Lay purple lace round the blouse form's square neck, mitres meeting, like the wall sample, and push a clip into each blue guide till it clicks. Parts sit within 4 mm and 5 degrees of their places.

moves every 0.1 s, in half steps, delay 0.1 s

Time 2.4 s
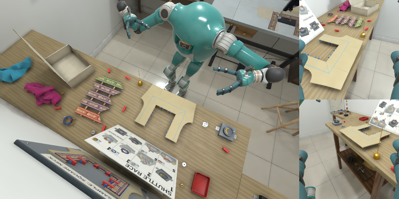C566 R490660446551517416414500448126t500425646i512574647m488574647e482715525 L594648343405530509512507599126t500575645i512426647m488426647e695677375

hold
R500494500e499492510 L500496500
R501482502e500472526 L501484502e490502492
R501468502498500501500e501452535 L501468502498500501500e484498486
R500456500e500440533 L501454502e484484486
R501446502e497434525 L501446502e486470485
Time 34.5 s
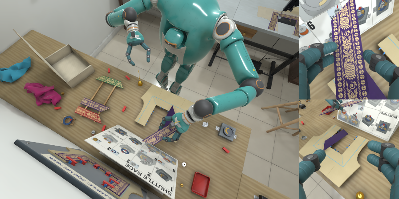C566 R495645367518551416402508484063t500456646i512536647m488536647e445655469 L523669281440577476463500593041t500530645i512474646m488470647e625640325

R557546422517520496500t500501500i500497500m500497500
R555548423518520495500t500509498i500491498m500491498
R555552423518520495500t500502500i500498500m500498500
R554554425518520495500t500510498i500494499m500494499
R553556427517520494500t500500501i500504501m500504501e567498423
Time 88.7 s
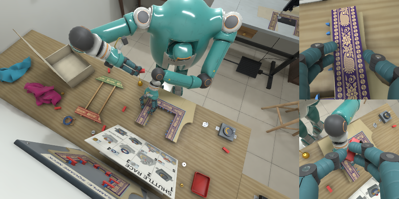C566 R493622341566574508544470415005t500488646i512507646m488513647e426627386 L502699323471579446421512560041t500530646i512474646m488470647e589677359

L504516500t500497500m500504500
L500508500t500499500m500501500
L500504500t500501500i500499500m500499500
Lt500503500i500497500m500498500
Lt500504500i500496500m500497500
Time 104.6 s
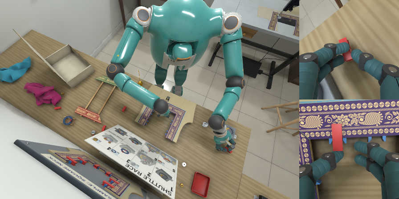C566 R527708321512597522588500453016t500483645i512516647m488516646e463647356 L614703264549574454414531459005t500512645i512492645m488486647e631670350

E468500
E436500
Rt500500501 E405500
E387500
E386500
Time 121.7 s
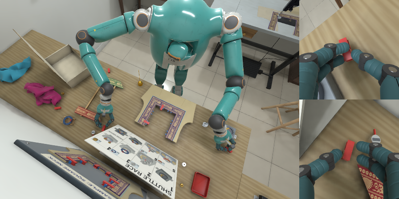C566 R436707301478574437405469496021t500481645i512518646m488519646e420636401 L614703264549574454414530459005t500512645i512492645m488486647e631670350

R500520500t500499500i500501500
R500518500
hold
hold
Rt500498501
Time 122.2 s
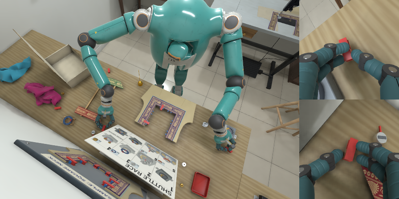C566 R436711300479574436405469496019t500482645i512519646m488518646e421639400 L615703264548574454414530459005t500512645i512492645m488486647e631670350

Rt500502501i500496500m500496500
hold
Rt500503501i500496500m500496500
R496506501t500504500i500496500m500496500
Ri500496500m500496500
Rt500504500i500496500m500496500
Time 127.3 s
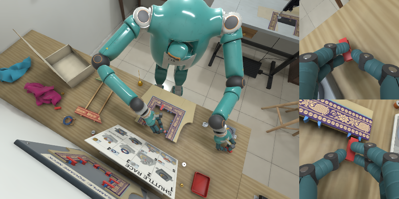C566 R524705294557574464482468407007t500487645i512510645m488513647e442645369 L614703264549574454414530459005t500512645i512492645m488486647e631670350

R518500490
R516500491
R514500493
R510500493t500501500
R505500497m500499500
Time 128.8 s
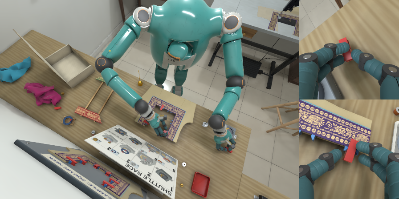C566 R529706291557574463482468407024t500480645i512519646m488523647e447647366 L614703264549574454414530459005t500512645i512492645m488486647e631670350

R475500513501502502500m500497500
R475500510502504503500
R485502506506506505500
R490502500512512511500
R492500496517518515500
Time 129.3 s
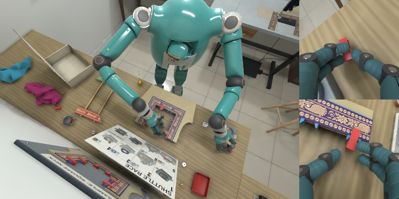C566 R525706293554576464480469407024t500479645i512519646m488521647e444645368 L614703264549574454414530459005t500512645i512492645m488486647e631670350

R495502493521520517500i500501501
R495504493524522517500
R496502491526522516500
R496502491525522515500t500503500i500496500m500496500
R496502491525522515500t500502499i500497499m500498499
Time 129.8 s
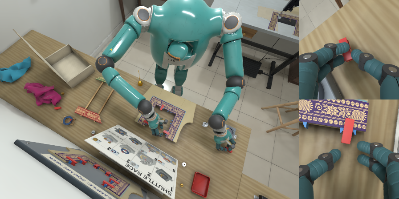C566 R523707291535589472466484407024t500479645i512520647m488520647e451640361 L614703264549574454414530459005t500512645i512492645m488486647e631670350

R494502492525520512500t500505498i500495498m500495498e541482472
R497502495520516508500t500500501i500499500m500499500
R498500497512510504500t500502500i500497500m500498500
R499500498505504504500t500504499i500496499m500496499
R500500500501502502500t500500501i500500501m500501500
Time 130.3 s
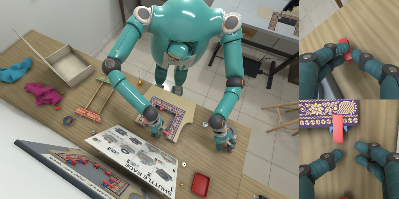C566 R521708290523596485452498412018t500482645i512516646m488517646e460637355 L614703264549574454414530459005t500512645i512492645m488486647e631670350

Rt500502500i500498500m500498500
Rt500499501i500502501m500501501
R501500497
R505500494
R510500490500498500500
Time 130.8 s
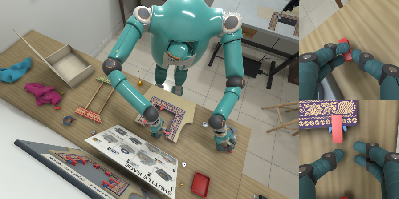C566 R521708290523596486451498413014t500484645i512515647m488516646e461637354 L614703264549574454414530459005t500512645i512492645m488486647e631670350

R513500491
R513498494
R511498495
R509498496
R509498496
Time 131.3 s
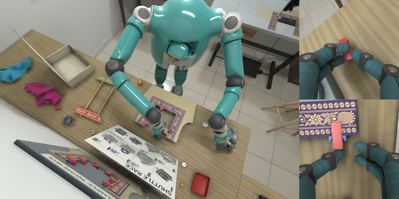C566 R524707288523596486452498412015t500484645i512516647m488516646e464637353 L614703264549574454414530459005t500512645i512492645m488486647e631670350

R513496494t500499501
R517494493
R519494492
hold
hold
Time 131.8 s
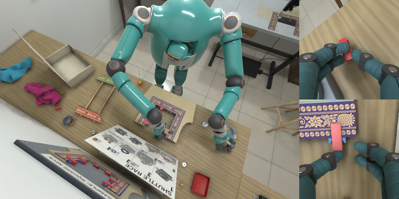C566 R524707287521597487452498412015t500483646i512516647m488516646e466637352 L614703264549574454414530459005t500512645i512492645m488486647e631670350

R506498498 L495494503500508500500
R497498502 L484486509500520500500
R493490505 L469474519500534500500e535502512
R491478504 L456464528501544502500e543500514
R486458505499504498500 L449462532501550502500m500505498e545500515
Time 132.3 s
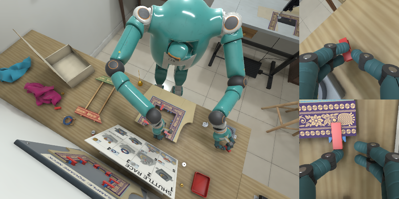C566 R524707288522596486453498412016t500483646i512516647m488516646e464637353 L610700266542574447409530471005t500512645i512492645m488486647e635671352

R480448506499506498500t500496499i500504500m500504500 L445468533502554499500t500496499i500501500m500506498
R459454511497514499500t500495499i500505500m500505500 L444472531502556499500t500495498
R435470518494524499500t500496500i500505500 L442476533501556502500i500502499m500507497
R412480524493532497500e422476549 L441482534501554502500t500494498i500503499m500508497
R400482528491538497500e419474558 L438482533500554500500t500495498i500502499m500507497
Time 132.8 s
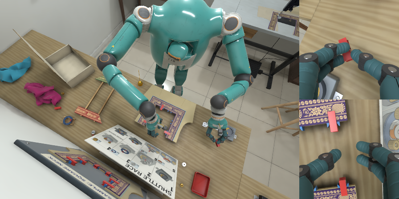C566 R515696290521596480443496418024t500479645i512519647m488520646e453631358 L595691275511575434407530519004t500511645i512493645m488486647e645671356

R396484528492540498500e423476565 L438488533502554499500t500496499i500500501
R397488530492538498500e432480567 L439492535502556499500t500499499i500498501m500505498
R396492528490538500500e438480569 L436494534501556502500
R396494528491540501500 L436496534501554502500
R396496528491540501500 L435496533500554500500
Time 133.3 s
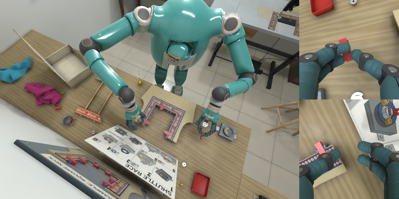C566 R486692298513593465417491444025t500478646i512521647m488521646e433625376 L577688285477575438429531563005t500512645i512493645m488487646e650670357

R397498527491538501500 L435498533500556500500t500497499m500504499e502484492
R397500527492538503500 L435502533501556502500
R397500527491540504500 L435502533501556502500
R396502528491540504500 L435506533502556499500
R394500527492538506500 L435506533500556500500
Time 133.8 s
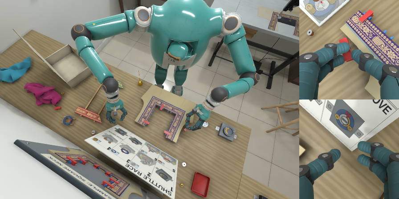C566 R458691305496589455403486480025t500478646i512521647m488521646e423620393 L558688295449575457470531590005t500512645i512493646m488486647e650667355

R396500526493538505500 L432510532500556500500
R397500527492540506500e490480538 L434512531500554500500
R397500527493540507500 L437516532500554500500
R396502526493538507500 L437518532500556500500
R396504526496538508500 L437524532500556500500
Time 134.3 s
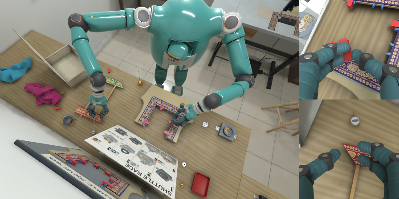C566 R428691313475585454403481517025t500478646i512521647m488521646e419616405 L540690304435575488519531593005t500512645i512493646m488486647e639665350

R396504526496540508500 L437528529500556500500
R396508526494540509500 L442534528500554500500
R396510526495540511500 L447534525500550500500
R397512527497540509500 L459528518499538498500
R398514524497540509500 L474518511497526499500
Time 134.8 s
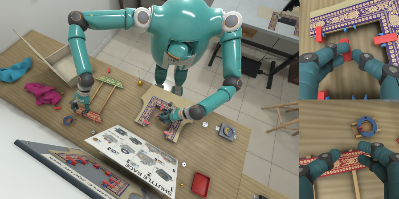C566 R399692320453580464418475552025t500478646i512521647m488521646e418616409 L523699313437575522562531572005t500512645i512493646m488486647e619664345

R399520523497540509500e504514481 L487508506498512501500
R402522524498538511500e504524471
R404524523500538510500e506532469 L502500499500500500500
R409530524501536509500
R430520514500526507500
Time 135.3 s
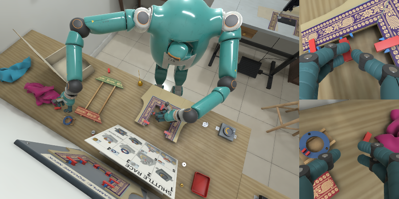C566 R371698327436575483445470578025t500478646i512521647m488521646e419622404 L520701315440575528570531564005t500512645i512493646m488486647e613663344

R455514509499518506500
R479506505
hold
hold
hold
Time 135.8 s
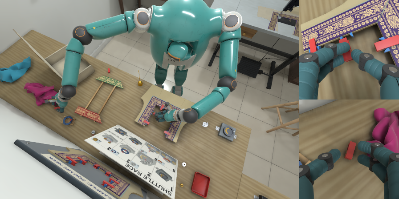C566 R360701330431572493459469586025t500478646i512521647m488521646e420628399 L520701314440575528570531564005t500512645i512493646m488486647e613663344

R493512505500502500500t500502500i500498500m500498500
R486522507t500504499i500497499
R486528507500502500500t500502500i500498500
R487526506t500503499i500498500
R492524503t500499500i500499500
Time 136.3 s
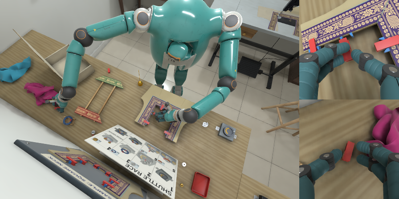C566 R358706331431572494460469586021t500481645i512519646m488519646e421630398 L520701314440575528570531564005t500512645i512493646m488486647e613663344

R497522502
R500520500t500499500
R500518500
hold
hold
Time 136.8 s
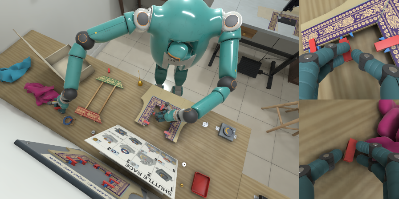C566 R357711331431572494460469586020t500481645i512518646m488519646e421634397 L520701314440575528570531564005t500512645i512493646m488486647e613663344

Rt500499501
Rt500503500i500496500m500496500
hold
Rt500504500i500496500m500496500
Rt500503500i500495500m500496500
R500502500t500503501m500496500
Rt500503501i500496500m500496500
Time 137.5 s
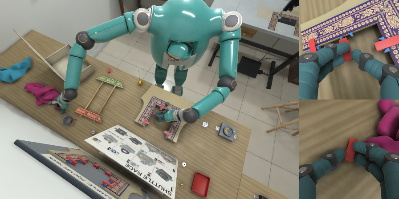C566 R357711332431572494460469586011t500486645i512513646m488514646e421634397 L520701314440575528570531564005t500512645i512493646m488486647e613663344

Rt500503501i500497500m500499500 L500500500
Rt500501499i500499499m500498499
Rt500504498i500497499m500495498
Rt500506496i500496498m500493497
R500494500t500503498i500498499m500495498
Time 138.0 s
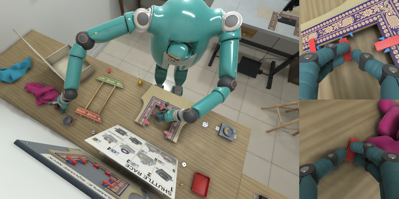C566 R357711331431572494460469586006t500488645i512509646m488513646e421634397 L520701314440575528570531564005t500512645i512493646m488486647e613663344

R500478500t500502500m500496499
R500466500t500501500i500501501
R500464500
R499474498
R499486498
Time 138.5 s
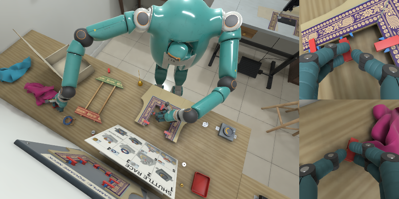C566 R357705332431572494460469586006t500488645i512508646m488513647e420631398 L520701314440575528570531564005t500512645i512493646m488486647e613663344

hold
hold
hold
L501510504501500502500
L500518507502500506500
L494516509
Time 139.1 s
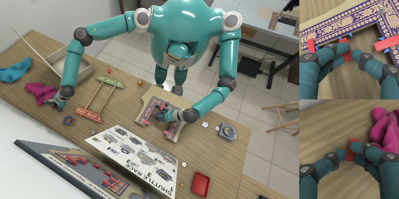C566 R357704331431572494460469586006t500487645i512509646m488513647e420630399 L520702315440574529570532565005t500512645i512493646m488486647e614664345

L487508509501500504500
L482504510
L482502510
L484500509
L486500507
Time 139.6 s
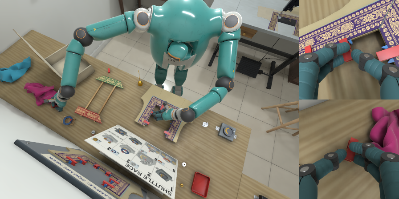C566 R357704331431572494460469586006t500487645i512509646m488513647e420630399 L516704318438573529569533565005t500512645i512493646m488486647e612667346

L487502506
L489502505t500498500
Lt500499500m500501500
L495500503t500501500i500499500m500499500
Lt500502499i500497500m500497500
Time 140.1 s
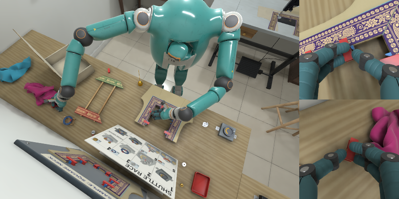C566 R357704331431572494460469586006t500487645i512509646m488513647e420630399 L514704319438573529569533565006t500513646i512493646m488487646e611667346

Lt500503499i500496500m500495500
Lt500504500i500495500m500493501
Lt500507500i500491500m500490501
Li500491501m500488502
Lt500504500m500487502
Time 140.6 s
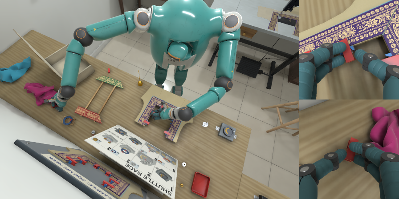C566 R357704331431572494460469586006t500487645i512509646m488513647e420630399 L514704319438573529569533565016t500518645i512486645m488485645e610667346

Lm500487503
L502500499m500500501
L513500491m500505500
L526500485i500499500
L523502484499498496500
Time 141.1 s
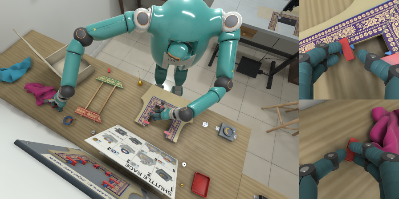C566 R357704331431572494460469586006t500487645i512509646m488513647e420630399 L515704318438573529569533565025t500521645i512481646m488477647e611667346

L514502488498492489500
L504500492496486481500
L500500493496482476500
L497502492496478473500
L494504492498476470500e476464487
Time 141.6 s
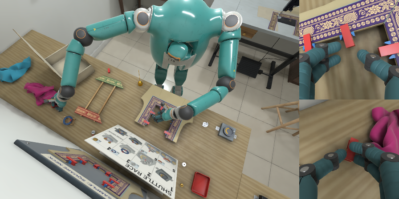C566 R357704331431572494460469586006t500487645i512509646m488513647e420630399 L518705315446582520565525572024t500521645i512480646m488479647e612664344

L494502492500476468500
L494500492500478471500t500497500i500504500m500505499
L496504491501478470500t500498500i500502500m500503499
L496502491502478472500t500495499i500504499m500505499
L495500493502484479500t500500501i500501500m500501500
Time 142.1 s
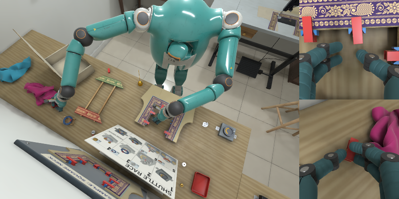C566 R357704331431572494460469586006t500487645i512509646m488513647e420630399 L517706312468594511553508585020t500519645i512482646m488482646e603655342

R500500500 L498502497503490486500t500497499i500503499m500503499
Lt500500501i500501501m500500501
L502500499499498498500t500498499i500501500m500502500
Lt500501501i500499501m500499501
Lt500500501i500500501m500500501
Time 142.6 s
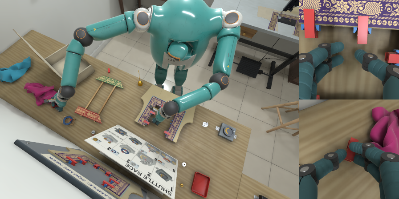C566 R357704331431572494460469586006t500487645i512509646m488513647e420630399 L517706311476597510547502588016t500517645i512484646m488484646e596651342

L498500501i500500501m500499500
L492500506i500501500
L487500509502502499500
L487500509
L488498508t500500499
L489498505
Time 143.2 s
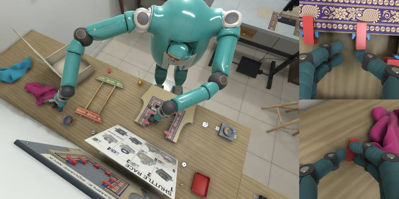C566 R357704331431572494460469586006t500487645i512509646m488513647e420630399 L515706313477597511548501588016t500517646i512484647m488484647e594651342

L489498505
L486498507
L482498510
L479496512
L477496513t500498500
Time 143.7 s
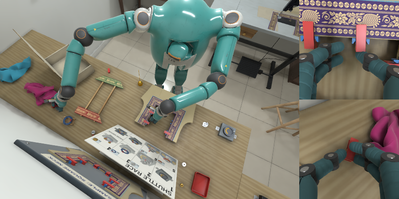C566 R357704331431572494460469586006t500487645i512509646m488513647e420630399 L514706314477597511548501588017t500518645i512484647m488484646e592651343

hold
hold
R510496500500494500500 L488498508
R528488498500488500500 L498498501t500497500
R551478496500478500500e491456533 L505492497
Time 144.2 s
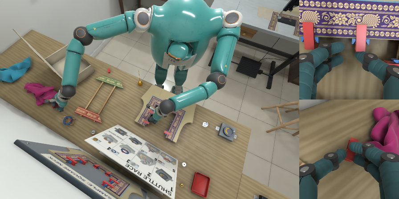C566 R359703331431572492457469585006t500487645i512509646m488513647e420629399 L514706314478597511548501587017t500518646i512484647m488484646e592651343

R570470496500468500500e490448541 L508484494
R581466495500464500500t500503499i500499500m500495499 L506464498
R586470494502464499500t500504498i500498499m500495498 L505450507t500504500i500496500m500497500
R586472491502462499500t500505498m500494498 L503452525t500513500i500488500m500489500
R588476490502462499500t500506498i500497499 L503464547t500521500i500480500m500481500
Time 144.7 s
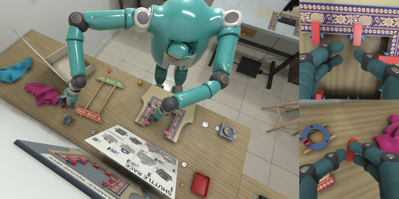C566 R379695329437572472434468568005t500488645i512508646m488513647e418617410 L515698314477597511548502588017t500517646i512483647m488482646e595648341

R588480490500462500500m500493497 L507474573t500526500i500474500m500474500
R588482490500462500500t500503499i500500501m500495498 L508478592t500521500i500479500e535510495
R586484491499462498500t500501500i500502501 L509480601
R588486490501462497500 L507478602
R589492492502464499500 L507478602
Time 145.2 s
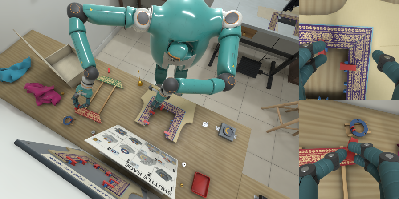C566 R404689326451572451414469540005t500488645i512507646m488513647e417611418 L517691337476597511548502588073t500546646i512456647m488456647e603650340

R590494489500464500500m500496499 L507478602
R590496489500462500500 L508480599m500499500
R591498491500462500500t500503499i500499500m500495499 L506482593
R591500491500462500500 L504486570
R590500489502462499500 L503490544
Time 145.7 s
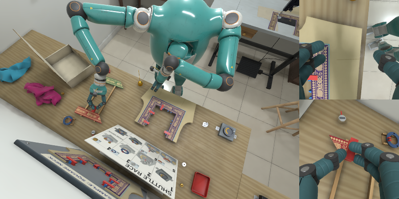C566 R429688323471572437405468508005t500488645i512507646m488513647e418610419 L519685363477597511548502588075t500547646i512455647m488455647e602652341

R591500488502462499500 L500496522501500502500
R591500488500462500500 L500498507
R590500489500462500500e501508477
R590500489499462498500e503508473
R591500488499462498500
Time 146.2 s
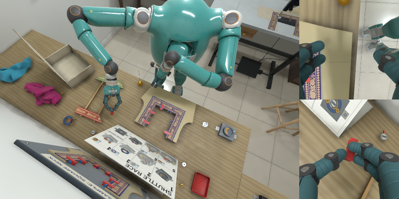C566 R455688320494573431409468474005t500487645i512507646m488513647e418612414 L519684367476596511548502588075t500547646i512455647m488455647e601653341

R591504488502462499500
R590502486500462500500
R590506489500462500500
R590508489500462500500
R589508487500464500500e515516448
